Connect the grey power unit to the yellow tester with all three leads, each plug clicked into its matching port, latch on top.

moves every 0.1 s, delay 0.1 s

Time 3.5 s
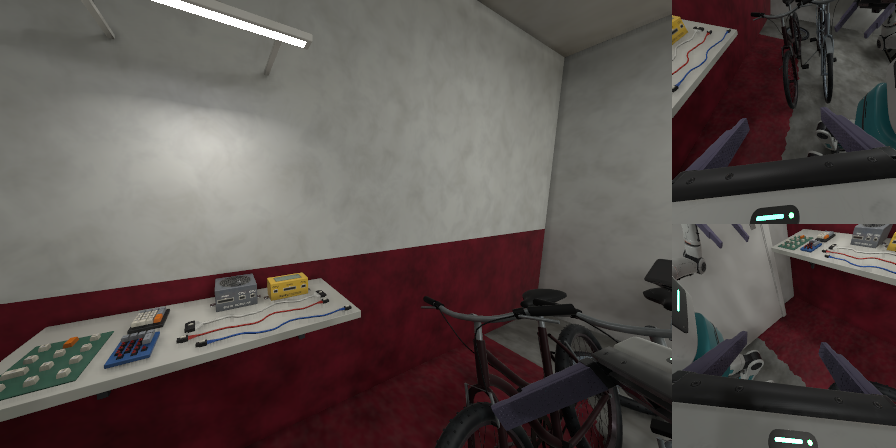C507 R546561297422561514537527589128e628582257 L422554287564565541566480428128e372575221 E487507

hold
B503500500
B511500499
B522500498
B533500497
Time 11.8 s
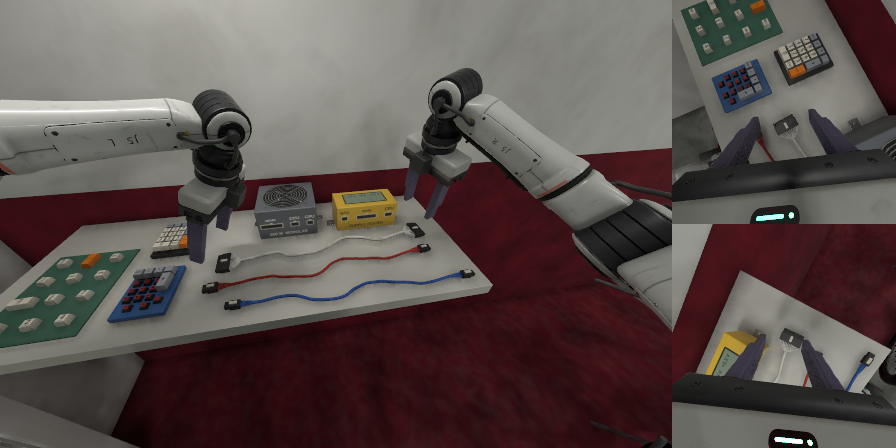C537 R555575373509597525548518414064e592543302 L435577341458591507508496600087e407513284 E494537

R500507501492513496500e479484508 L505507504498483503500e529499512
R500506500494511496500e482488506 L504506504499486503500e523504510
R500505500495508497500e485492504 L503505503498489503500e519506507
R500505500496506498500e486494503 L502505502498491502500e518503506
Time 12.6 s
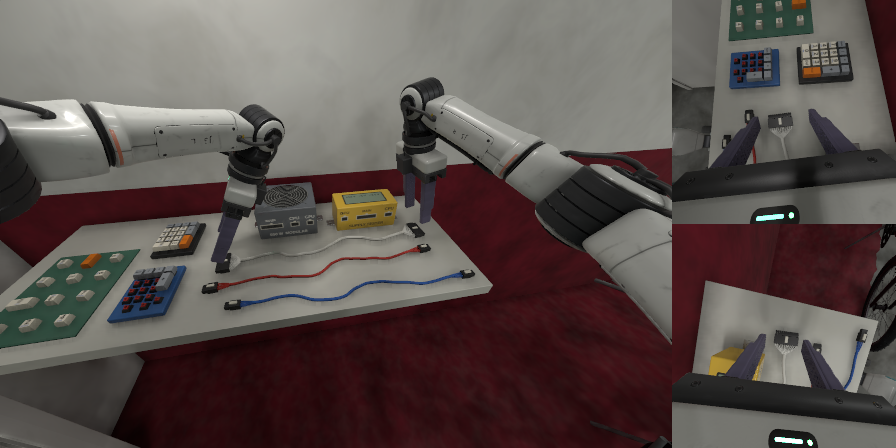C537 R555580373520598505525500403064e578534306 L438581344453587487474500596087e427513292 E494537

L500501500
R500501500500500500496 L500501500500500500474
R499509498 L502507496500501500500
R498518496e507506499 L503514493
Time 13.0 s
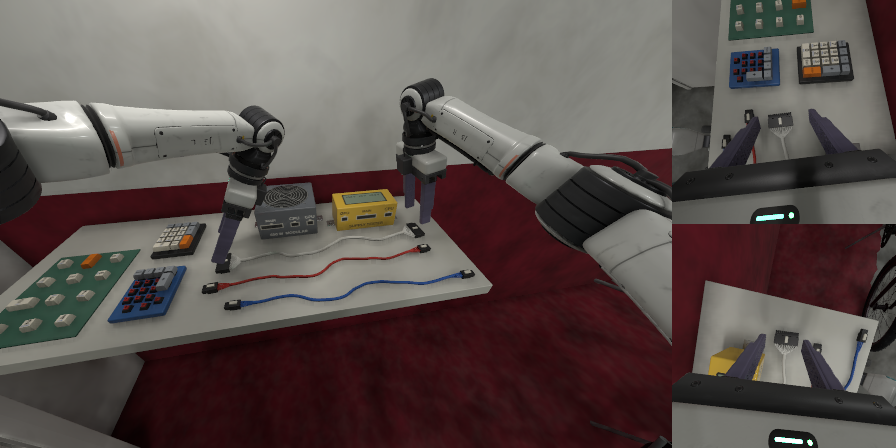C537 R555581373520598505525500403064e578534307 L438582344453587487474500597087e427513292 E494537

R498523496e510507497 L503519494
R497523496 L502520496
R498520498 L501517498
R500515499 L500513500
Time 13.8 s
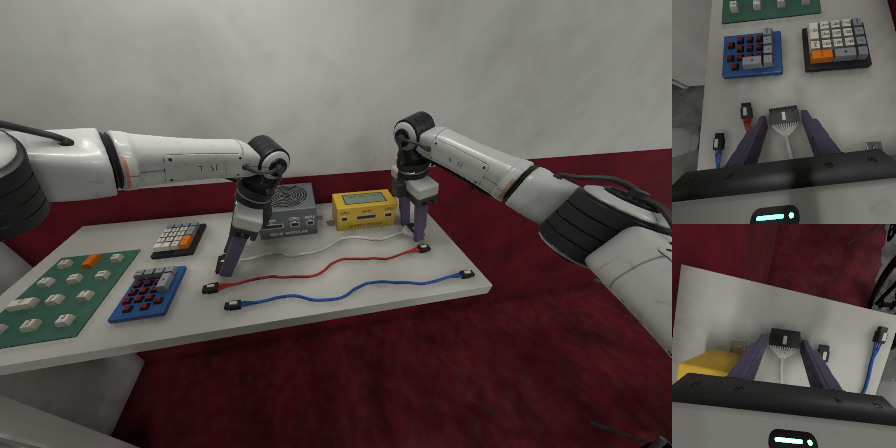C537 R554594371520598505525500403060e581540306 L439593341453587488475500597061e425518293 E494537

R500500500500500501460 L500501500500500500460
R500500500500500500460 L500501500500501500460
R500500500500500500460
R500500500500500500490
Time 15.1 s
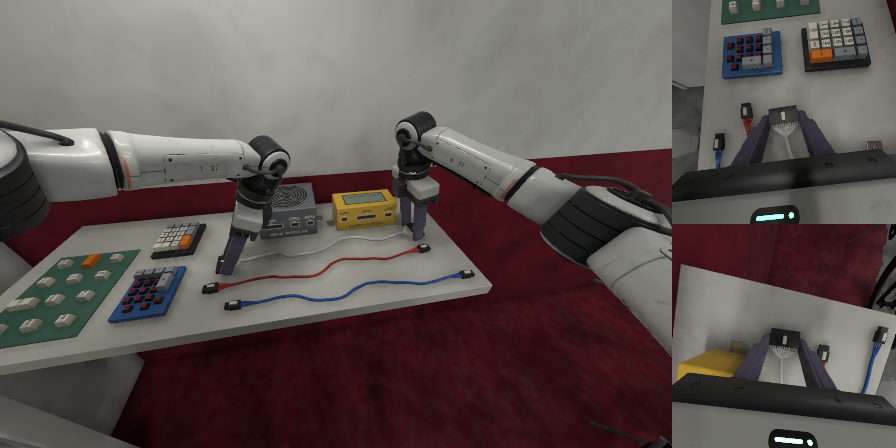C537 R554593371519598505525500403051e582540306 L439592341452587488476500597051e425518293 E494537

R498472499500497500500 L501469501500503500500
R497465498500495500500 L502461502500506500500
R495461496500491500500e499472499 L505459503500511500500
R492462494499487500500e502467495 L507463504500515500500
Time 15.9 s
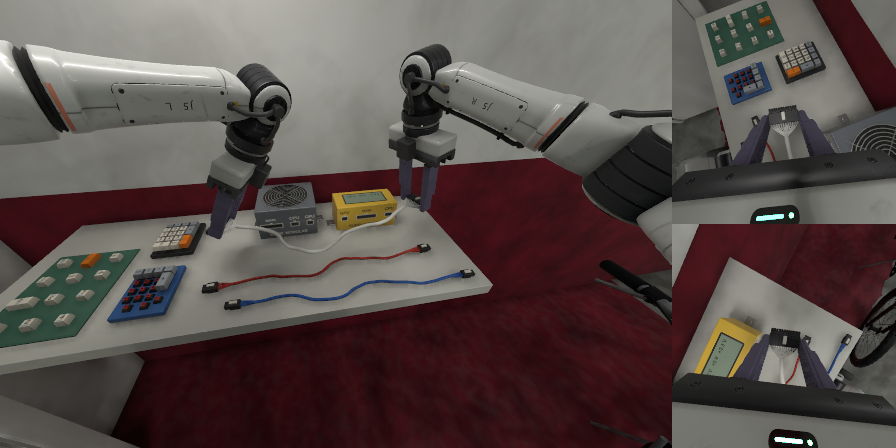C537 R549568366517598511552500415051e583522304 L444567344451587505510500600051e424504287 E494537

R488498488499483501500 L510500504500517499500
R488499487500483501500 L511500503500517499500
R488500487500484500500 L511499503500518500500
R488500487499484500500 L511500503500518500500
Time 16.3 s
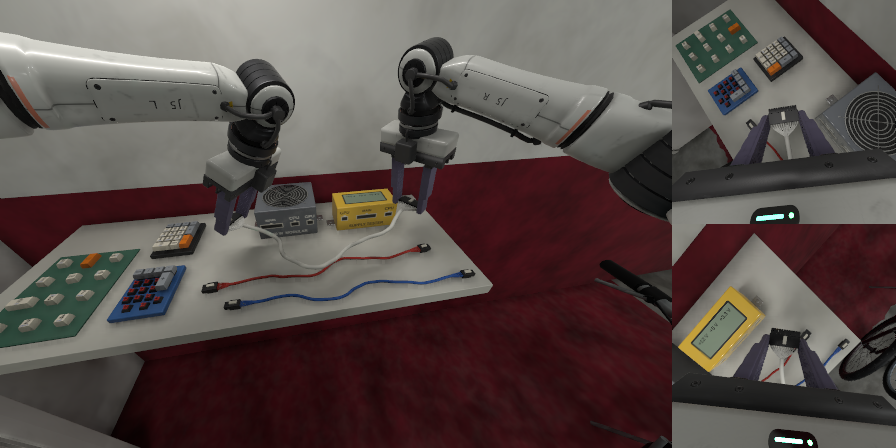C537 R543567361514598515572500431051e587519302 L448566345454587518537500593051e422502286 E494537

R488500488499484501500 L511500503500517499500
R488501488500484501500 L511500503500517499500
R488500488500484500500 L511500504500518500500
R488500489499483500500 L511500504500518500500
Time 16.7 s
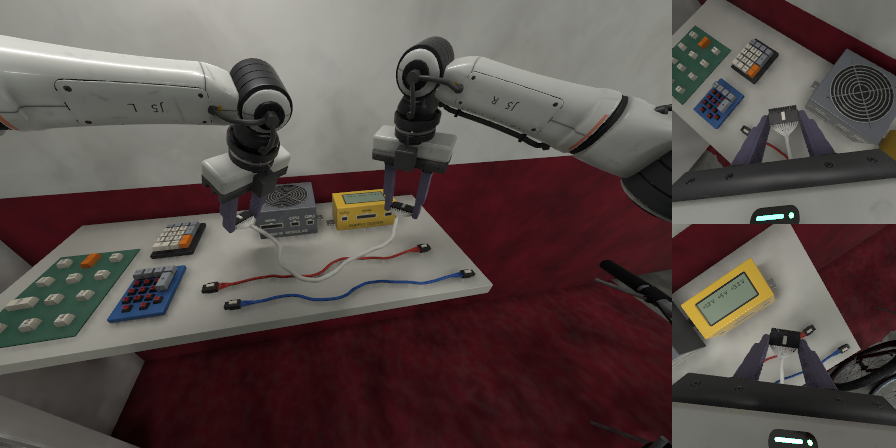C537 R538567355509598517587500452051e590520301 L453566347461587530561500580051e418501284 E494537

R488500490499483500500 L511500504500517500500
R489500491500484500500 L510500504500517500500
R490499493500484501500 L510500505500518500500
R490500494500484501500 L509500505500518499500e490500496
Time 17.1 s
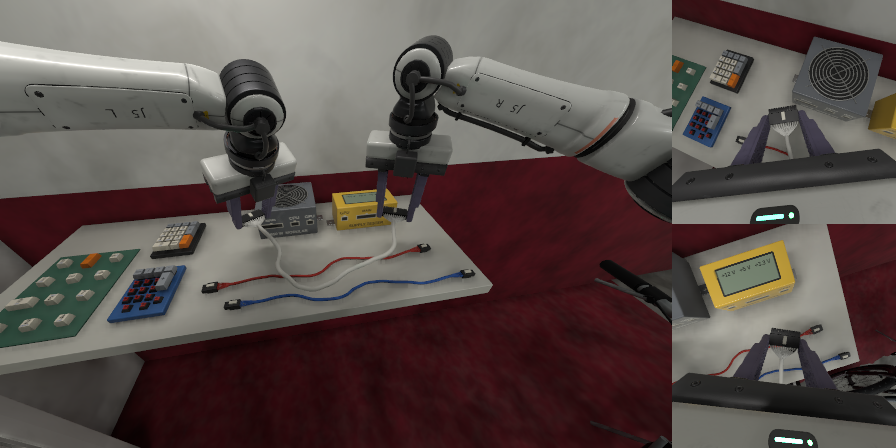C537 R533567351505598519597500476051e591520300 L458566348470587539580500560051e415501283 E494537

R491503495500484500500 L508503505500517499500
R492507497500483500500 L507506506500517500500
R492515499500483500500 L506514507500518500500
R493523501500485500500 L505521507500517500500
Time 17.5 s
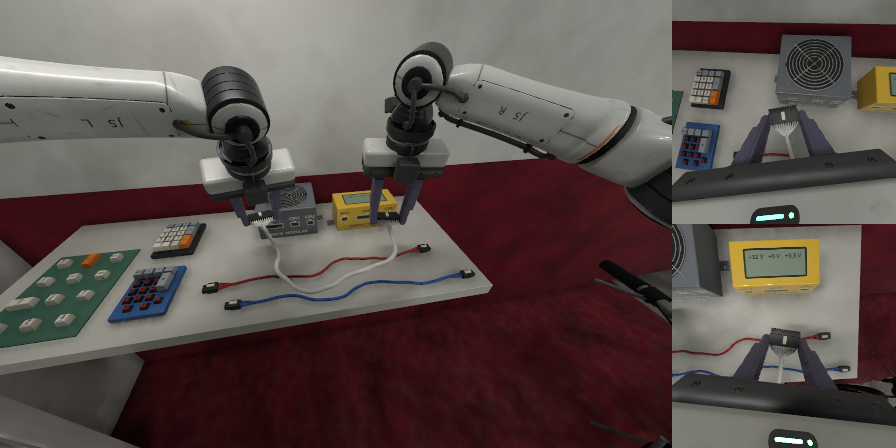C537 R529570350500598520600500502051e592522300 L462568351482587546593500536051e410503281 E494537

R495528503500489500500 L503527508500514500500
R497530505500492500500 L502531508500510500500
R498524504 L501526506
R499516503 L500517504
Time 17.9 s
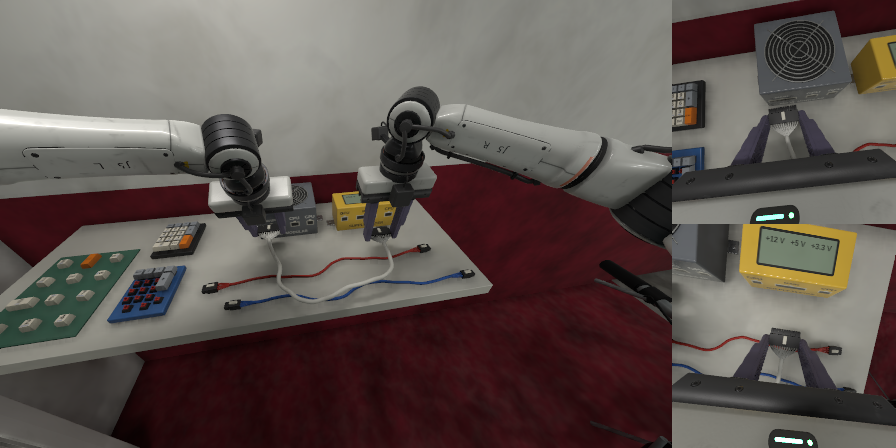C537 R527582351497598519599500517051e593528301 L463581354491587548598500518051e406510282 E494537

R499507502 L500508502
R500502501 L500503501
L500500500500501500500
hold
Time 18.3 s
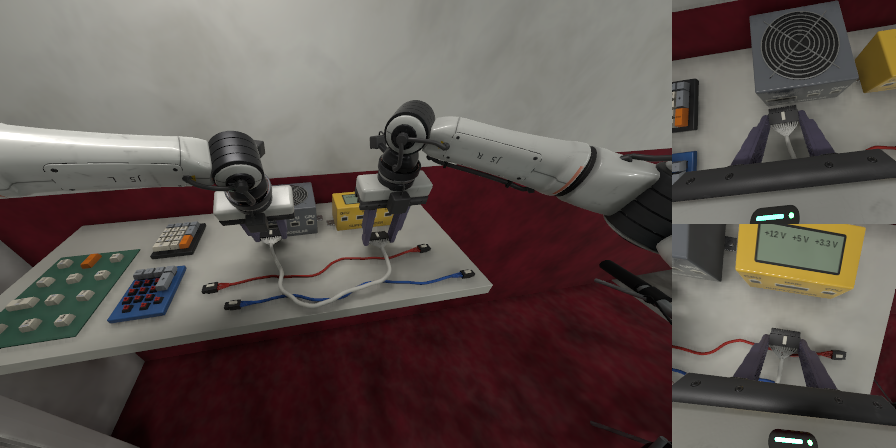C537 R527585352497598519599500517051e593530301 L463584355491587548598500518051e406512284 E494537

hold
R499500507 L499499504500501500500
R497500514 L499499507
R496500517 L499500507500501500500
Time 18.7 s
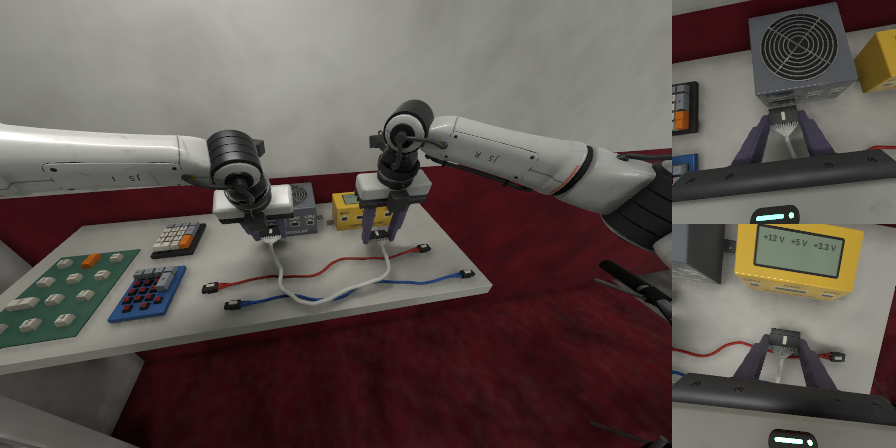C537 R526585354497598519599500517051e592530302 L463584356492587549599500516051e406513284 E494537

R497499519 L499499505500501500500
R496499520 L499499504
R496500520 L500500503
R497500519 L500500503
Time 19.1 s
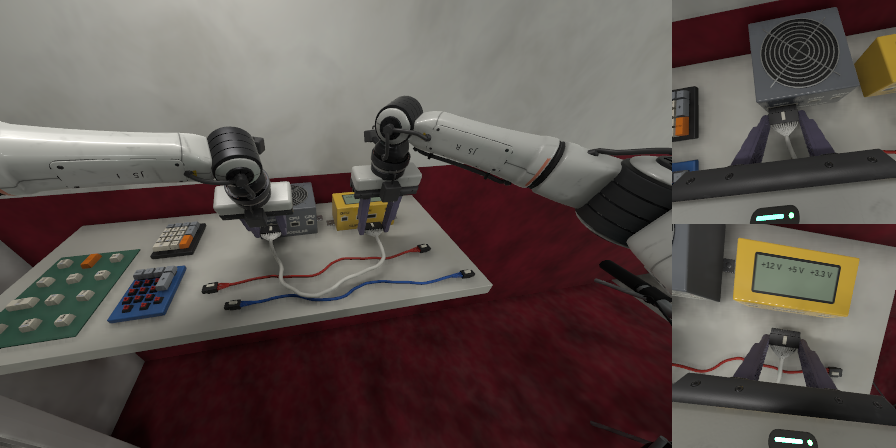C537 R525585362497598519599500517051e586530304 L462584359492587548599500515051e406513284 E494537

R497500517 L499500504
R497500513 L499500505
R498500508 L498500507501500500500
R499500507 L498500509
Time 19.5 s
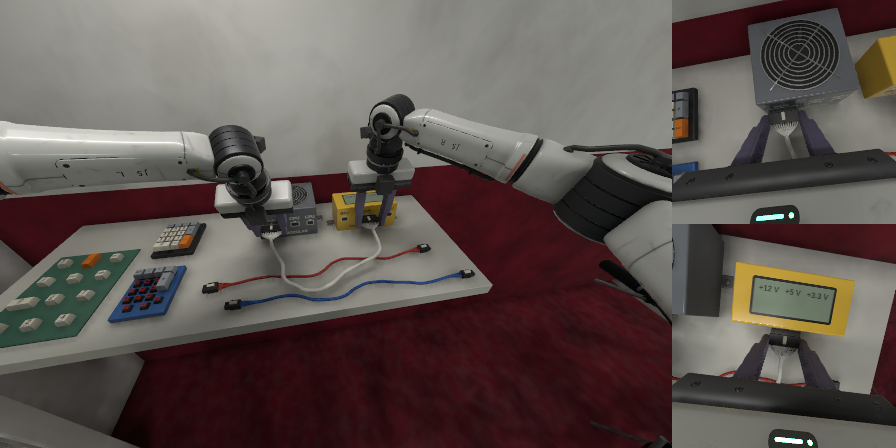C537 R523585369497598519599500517051e581530306 L462584360492588548599500515051e407514285 E494537

R499500508501499500500 L498500510502500500500
R498500510 L498500512
R498500513 L497500513
R497500515 L497500515
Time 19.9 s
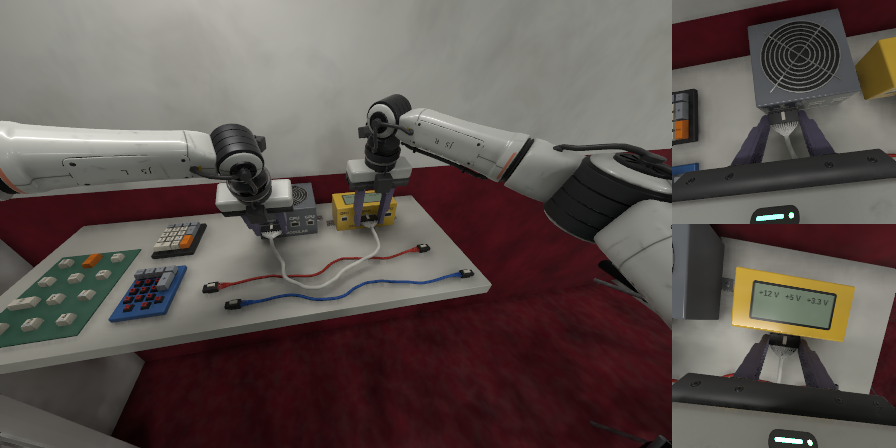C537 R523585371497598518598500518051e578530307 L462584361492588547599500515051e407514286 E494537

R497500516
R499500507 L499500506e501496499
R500500502503501501500 L500500501502501500500
R501500499 L500500498
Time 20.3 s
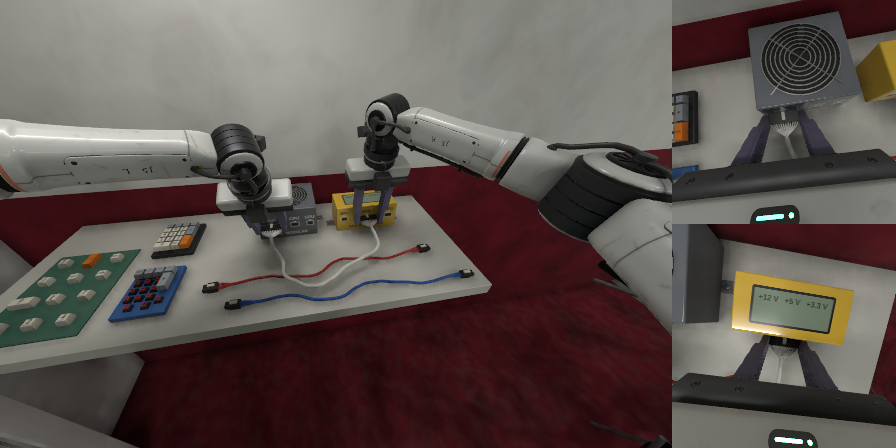C537 R523585372497598518598500518051e576530307 L462584362492587548599500515051e408513285 E494537

R501500498 L500500497
R500499499 L500500498
R500499500 L500500499
R500499501 L500500500
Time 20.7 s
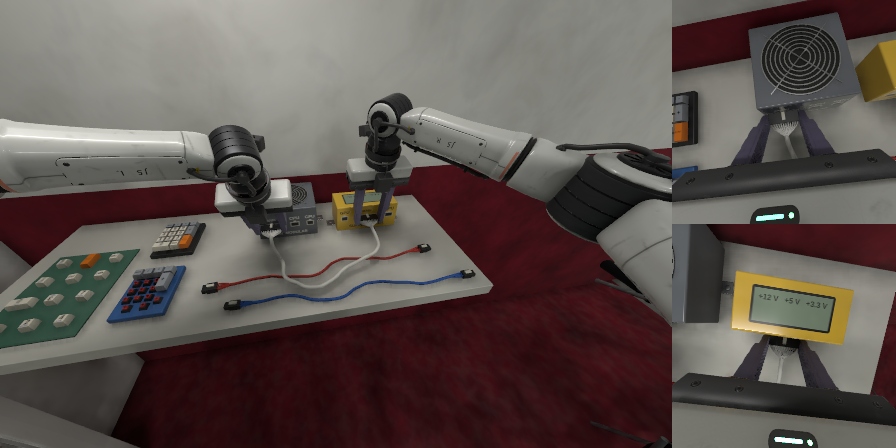C537 R523585371497598519598500518051e579530306 L462584361493587549599500515051e407513284 E494537

R500499501500500500500
hold
hold
hold
R500500500500500500510 L500500499500500500510
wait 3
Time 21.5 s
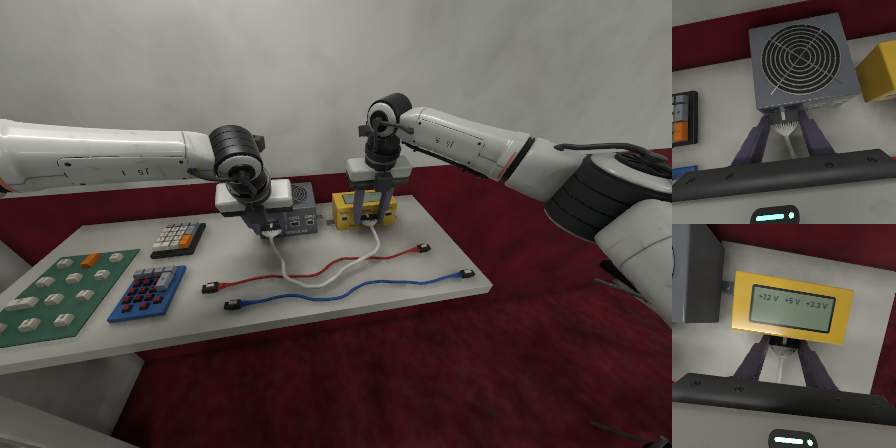C537 R523585371497598519598500518051e578530306 L462584361492587549599500516051e407513284 E494537

hold
hold
R500499499 L500498500
R501491497 L500491498
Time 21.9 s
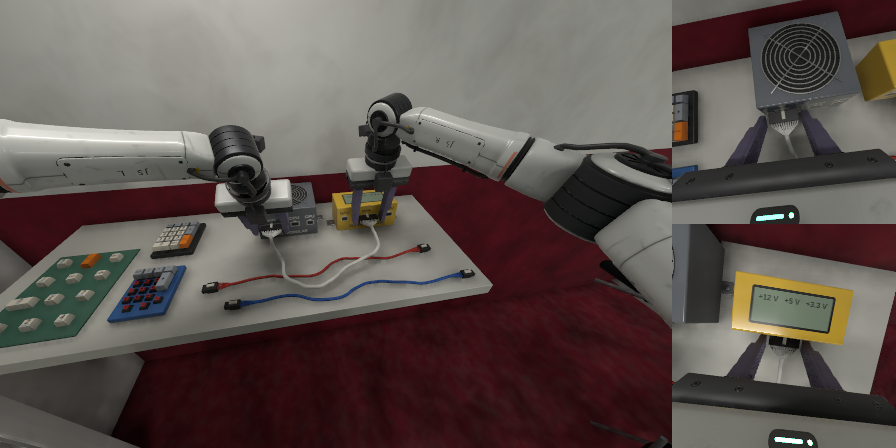C537 R523585371497598519598500518061e578530306 L462584361493587549599500515061e407513284 E494537

R502483494500501500500 L500484494
R506480490501505500500 L500481489500495500500
R512482487502510499500 L499483485500490500500
R516490486503514498500 L498489484500486501500
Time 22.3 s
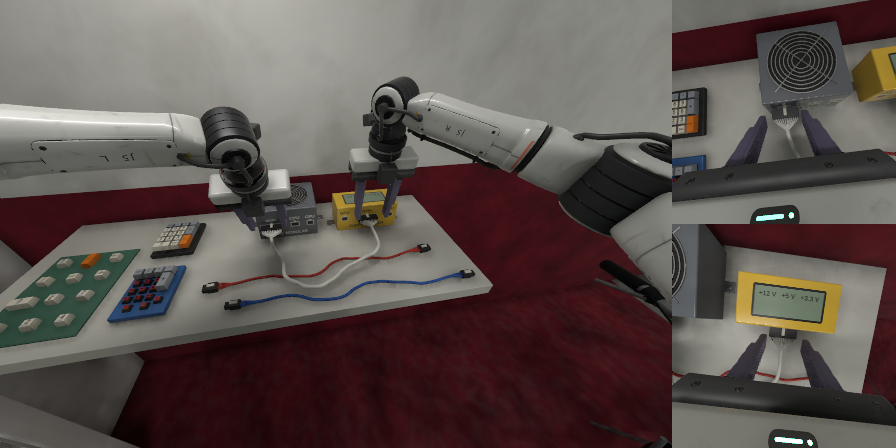C537 R525578368498598521599500512061e581527305 L462577357490587548598500520061e407510283 E494537

R517497487503516498470 L496496484500484501470
R518500488502517498500 L496501484499483500500
R519501488502518497500 L496501484499483500500
R519501487503518497500e511494495 L496501484500483500500
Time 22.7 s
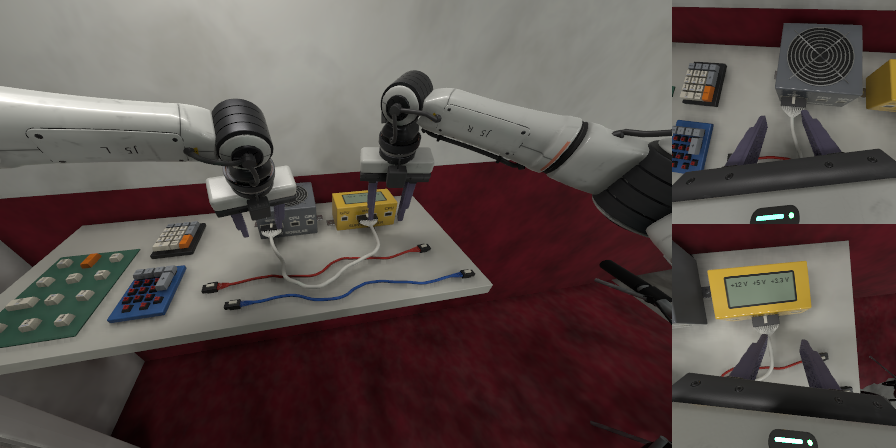C537 R533576362507597525599496487046e588525303 L460575350479587544590500544061e410506283 E494537

R518500487503517498500 L496500484500483500500
R519500487502517498500 L497500484500483501500
R519501487502517497500 L497501484500482501500
R519500487503517497500 L496501483500482500500e511495502
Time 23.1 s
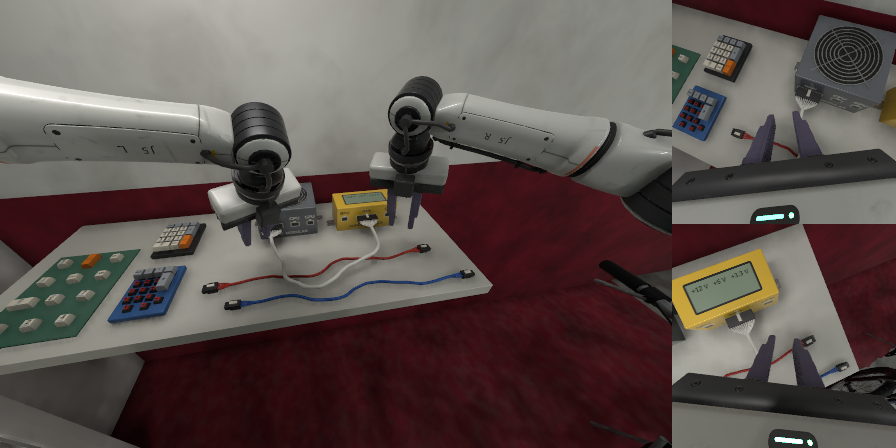C537 R541576356517595526592494461031e593524300 L459575343467587538575500566031e414504284 E494537

R518500486503517498500 L496501483500483500500e510495501
R518500486503517498500e507493495 L497501483499483500500
R519500486502518497500e506488494 L497500483499483500500
R518500486502518497500e505486494 L497500483500483500500
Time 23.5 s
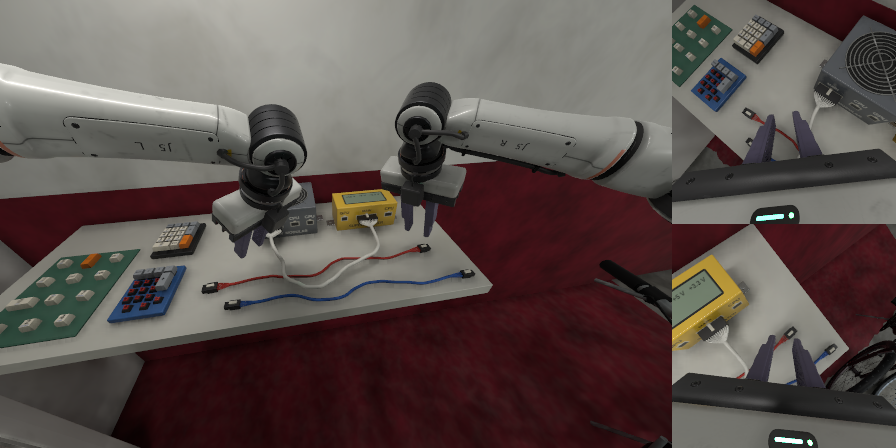C537 R549576350527593525578494438031e597522298 L457576335458587527555500584031e418503285 E494537

R518500486503517498500e504486494 L497500483500483500500
R518500486503517498500e505486493 L497501483500483500500
R518500486502517498500e504487493 L498501483500483501500
R518500486502517498500e503487493 L498501483499483501500e509495500
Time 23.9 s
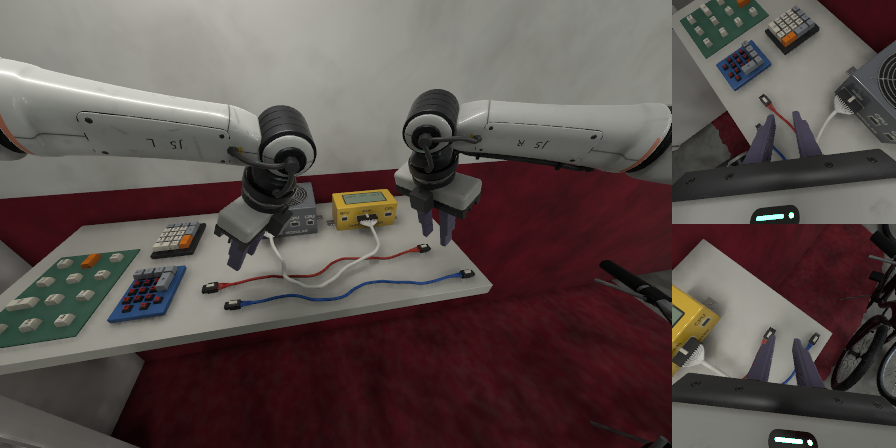C537 R558576344537591521558495419031e599516295 L456576328453587516531500595031e421502285 E494537

R518501486503517497500e503487493 L498502483499483500500e509489497
R517503485503517497500e502488494 L498503483500483500500e509487495
R517505486502517498500e503490494 L498505484500484500500e508490496
R516508487502516498500e504496496 L498509484500485500500e505496499
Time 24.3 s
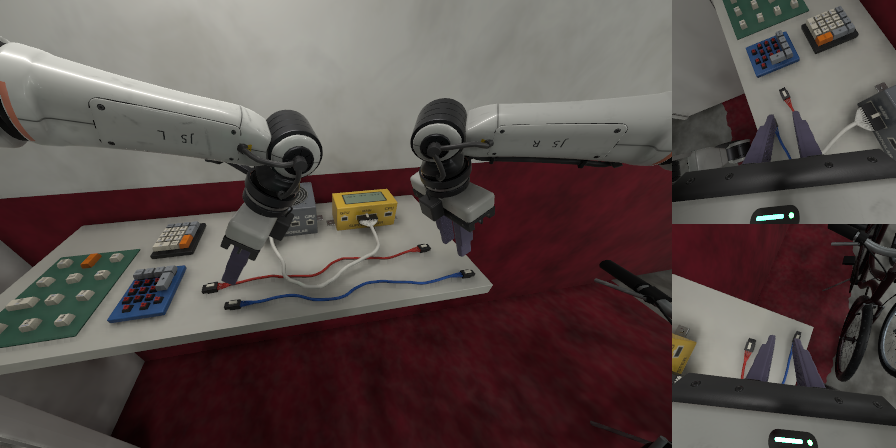C537 R565577337544589514535497406031e601510292 L455577320450586503505500600031e425498284 E494537

R514511488502514498500e505502498 L499512486500486500500
R511510491502510498500 L499511490500489500500
R507508494501507499500 L500508493500493500500
R503504497 L500504496
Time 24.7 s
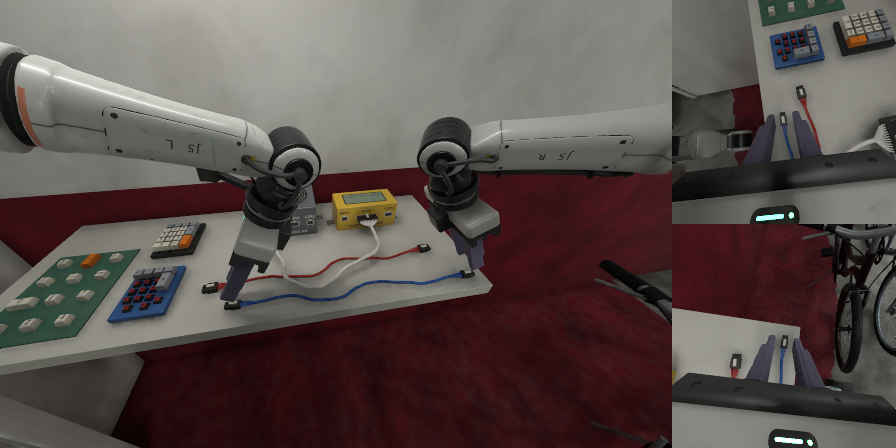C537 R571582333549587508516500401031e603510291 L454582315450586493486500599031e426498285 E494537

hold
R500500500
hold
R500501500500500500492 L500501500500500500491
R500507500 L500507500
R500514500 L500513500
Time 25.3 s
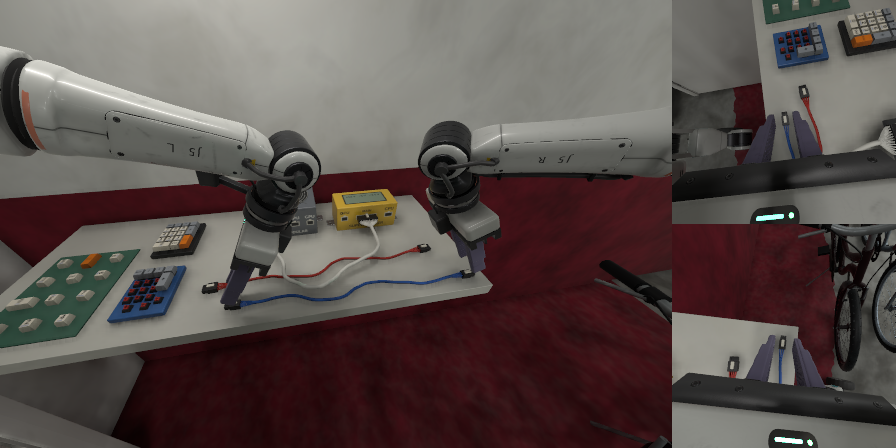C537 R572582332549587507515500401031e603511291 L454582314450586493485500599031e426499285 E494537

R500517501 L500516500
R500517501 L500517500
R499515500 L500515500
R499511500 L500511500
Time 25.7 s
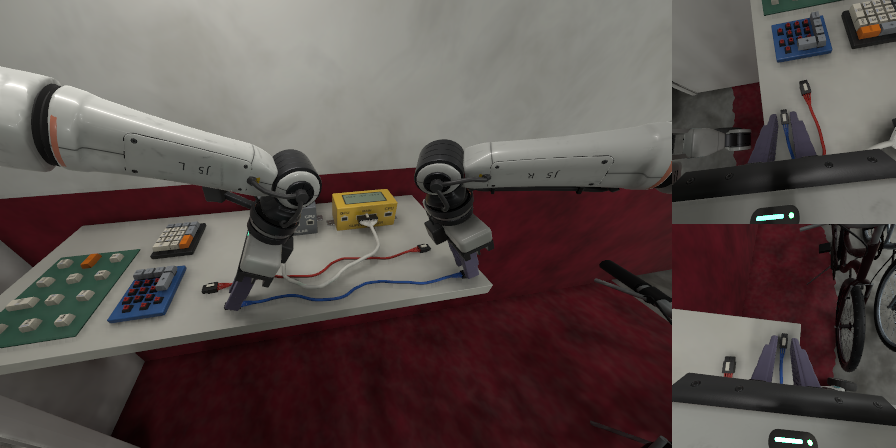C537 R572589332549587507514500401023e603514292 L454589314450586492485500599022e427502287 E494537

R500506500 L500506500
hold
hold
R500500500500499500477 L500500500500500500478
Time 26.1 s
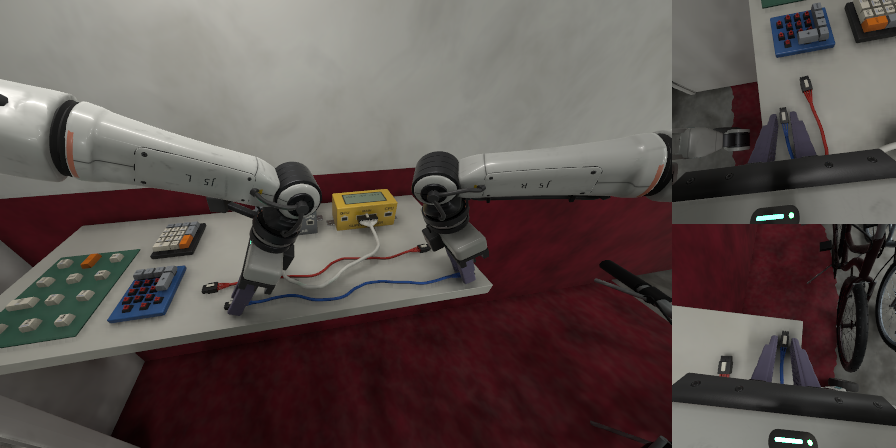C537 R572592332549587507515500401023e602515293 L454592314450586492485500599022e427503288 E494537

hold
R500500500500500500500
hold
hold
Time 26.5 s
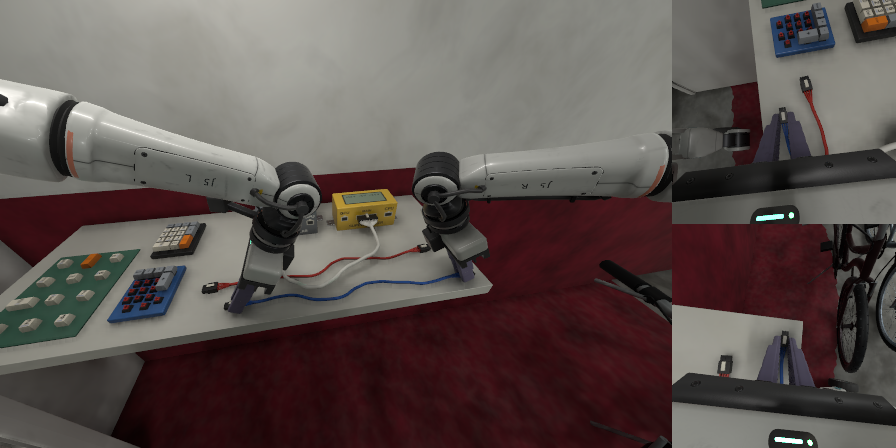C537 R572592332549587507515500401013e603515293 L454592314450586492485500599013e427503288 E494537

hold
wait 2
R499490500500499500500 L501490501500501500500
R498480501500497500500 L502480503500503500500
R495472504500492500500 L505473507500508500500
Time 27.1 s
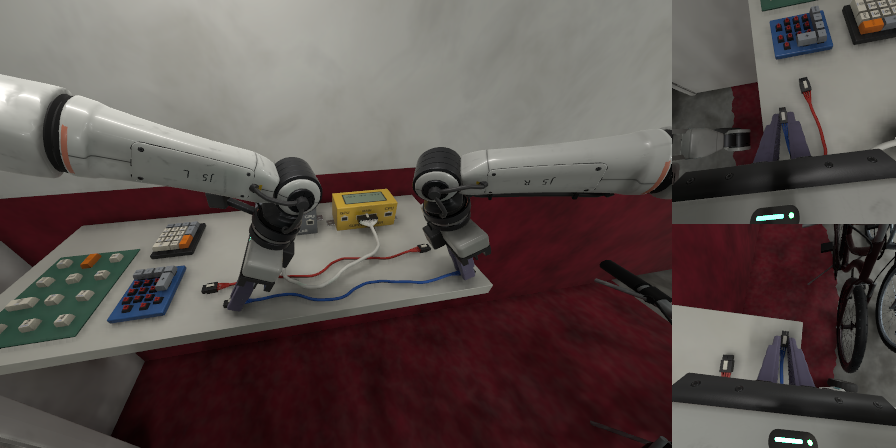C537 R571589333549587508517500401013e603514292 L454589314450586493486500599013e427502287 E494537

R491471507500486500500 L509471512500513500500
R487477507500483500500 L512476515500517500500
R486485507500482500500e498490496 L513485515500518500500
R485492507500481500500 L515493515500518500500
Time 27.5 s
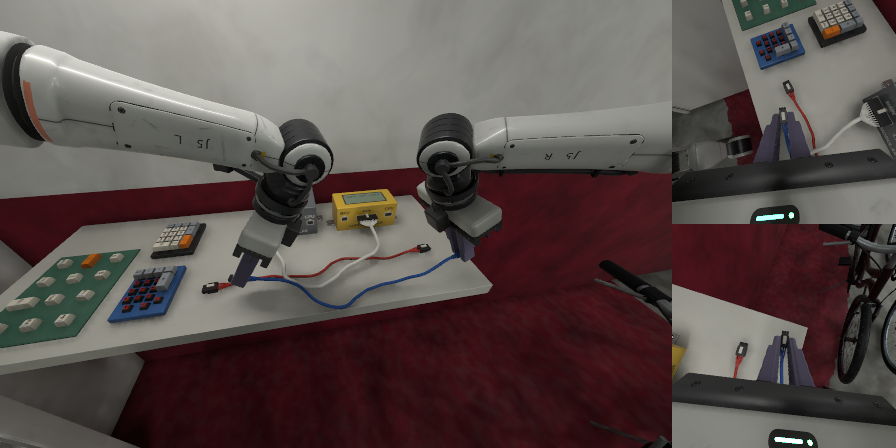C537 R567579335546587518537500407013e603510291 L459578320450586504508500600013e428497285 E494537

R484496506500481500500 L516497515500519500500
R484498505500481500500 L517499514500519500500
R483500504500481501500 L517500514500518500500
R483501504500482501500 L517500514500518500500
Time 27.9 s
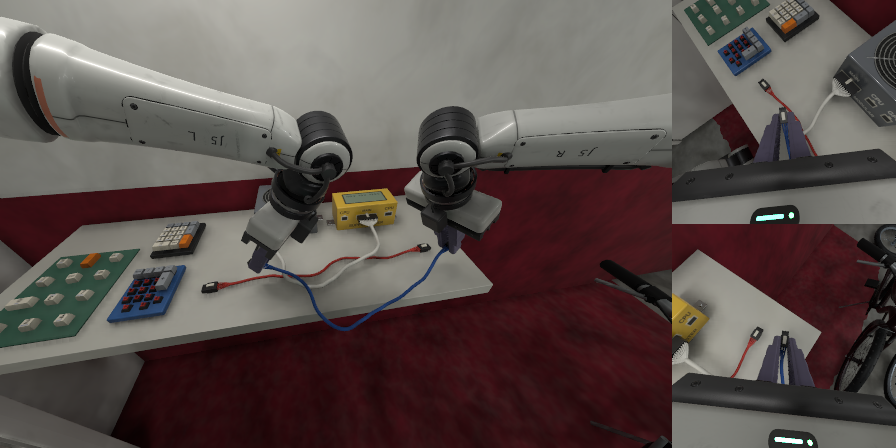C537 R560576338539587531563500422013e603508290 L466577326453586517536501593013e432497285 E494537

R483500505500482500500 L518500514500519499500
R483500505500481500500 L518500515501519499500
R483500505500481501500 L518500515501518499500
R484500506500481501500e504500497 L517500515500518500500
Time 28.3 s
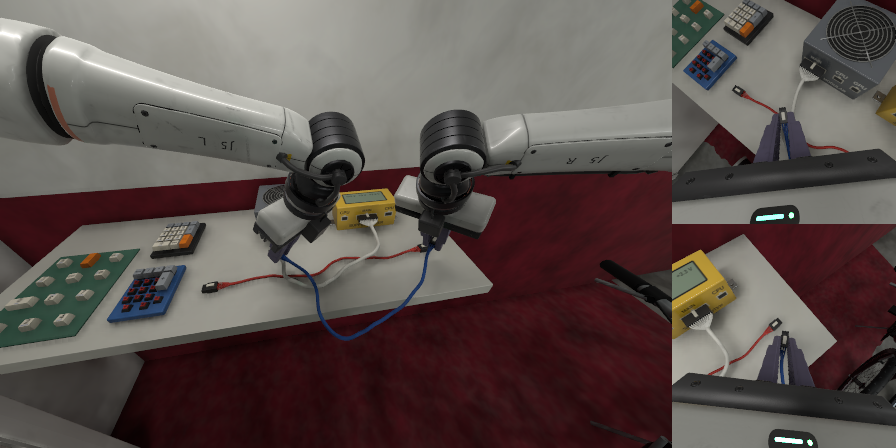C537 R552577340528587541583500444013e604508289 L474577333460586530561500579013e434497286 E494537

R483500507500481500500 L516500516500519500500
R483500507500481500500 L515500517500519499500
R484500508500482501500 L514500517500518499500
R485500510501482501500 L513500518500518500500
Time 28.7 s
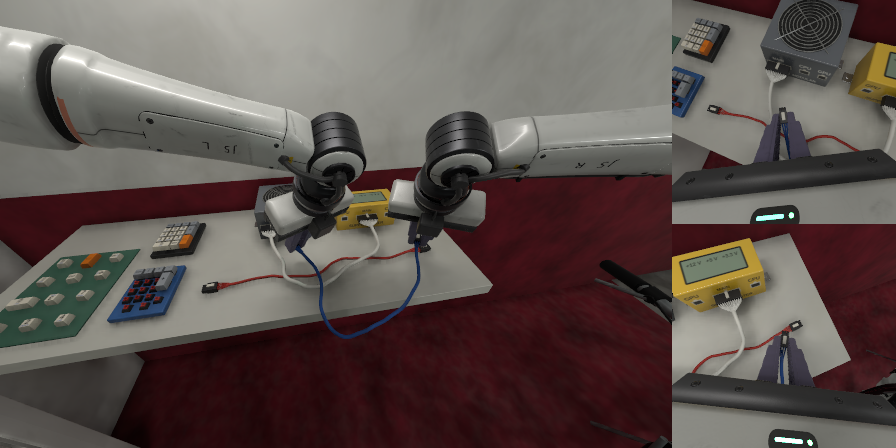C537 R545577343515587547595500470013e605509288 L481577340470587540581500559013e433499286 E494537

R486500512501481500500 L512501520501519500500
R486500514500481500500 L510504521501519500500
R487500516500481501500 L508507521500518499500
R488500519500482501500 L505510524500516499500
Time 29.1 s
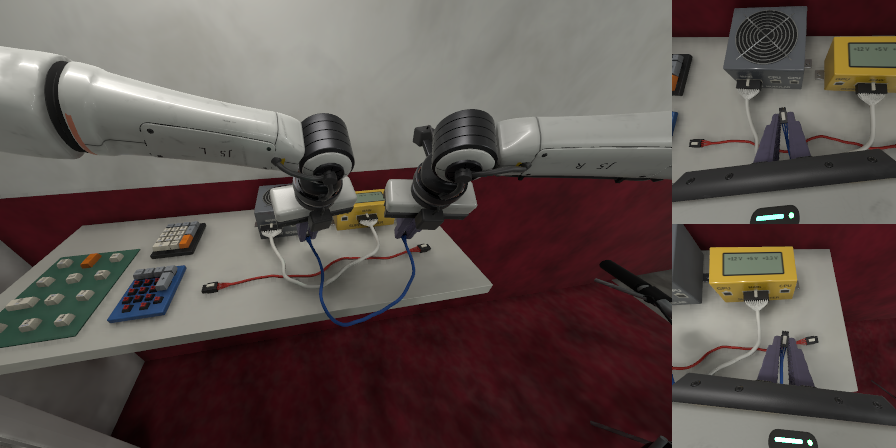C537 R538577349501587549600500499013e607512288 L486578349483586547594501533013e431502288 E494537

R489500520500485500500e499502502 L503512525500514500500e495511504
R492500519500491500500 L500512521500508500500
R496500516 L499510515
R498500510 L499505508
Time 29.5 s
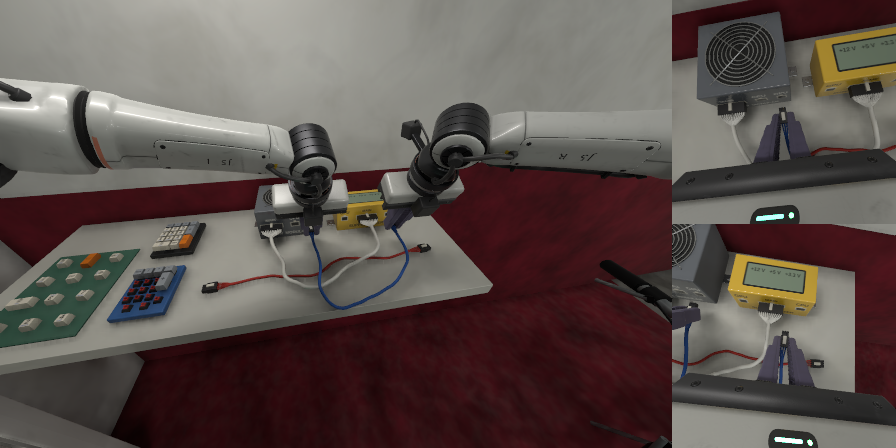C537 R534577357491587548599500517013e607513289 L487583358491587549598500517013e429507290 E494537

hold
hold
hold
hold
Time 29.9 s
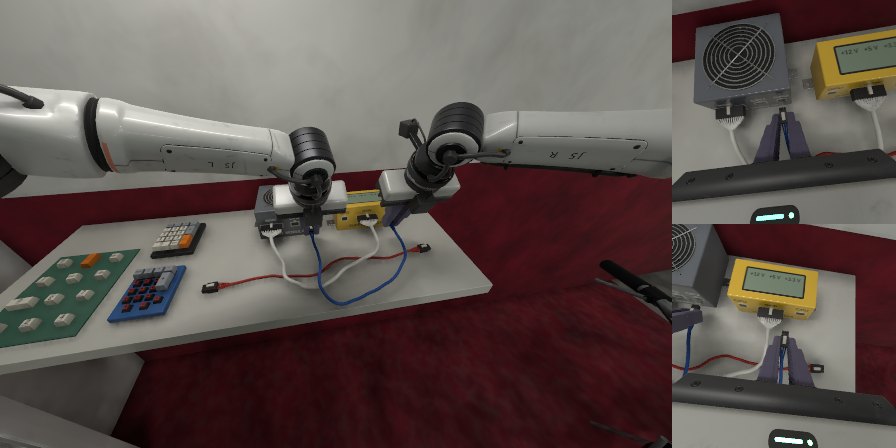C537 R534577359491587549599501517013e606514290 L487584360491587549598500517013e429508290 E494537

hold
hold
R500500499 L501500499
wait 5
L499500506500501500500
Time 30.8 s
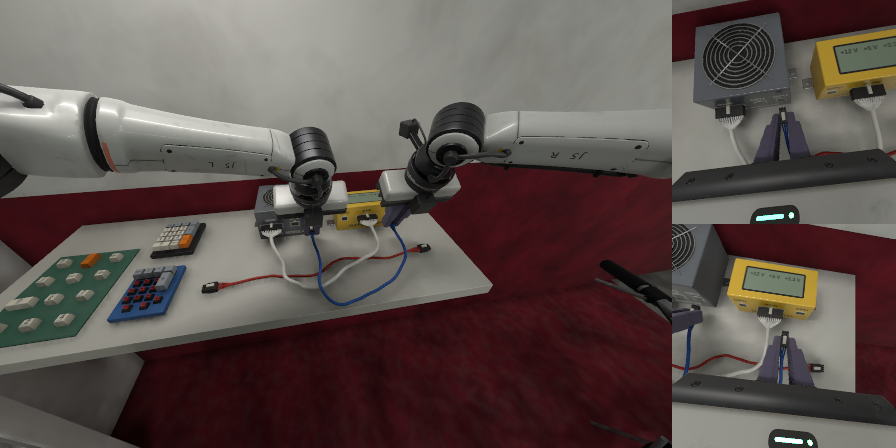C537 R534577359491587549599501517013e606514290 L487584359491587549598500518013e429508290 E494537

L497500510500502500500
R500500500 L498500509
L499500507501501500500
L499500507
